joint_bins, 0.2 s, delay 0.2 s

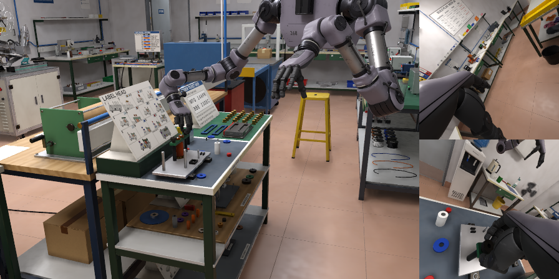R joints 6 39 83 78 -92 -92, 392 -422 937, 1 3 -100, 3 100 3, 29, tips 16 25 124, 22 68 125, 5 69 125, -11 40 66, -27 37 59. L joints 14 27 138 -160 104 -172, 439 231 1196, 13 16 -98, -99 11 -12, 96, tips 15 12 123, 26 -105 124, 5 -106 125, -16 -106 122, -40 -102 103. Torso joints 627. Base. Camera 1345 1000 1424, -58 -76 -30, -79 62 -2

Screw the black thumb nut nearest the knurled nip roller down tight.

128 128 128 128 128 128 64 129 131 127 128 126 128 128 125 128 128 128 128 128 128 128 128 128 128 128 128 128 255 128 128 128 128 128 128 128 128 128 128 128 128 128 128 128 128 128 128 128
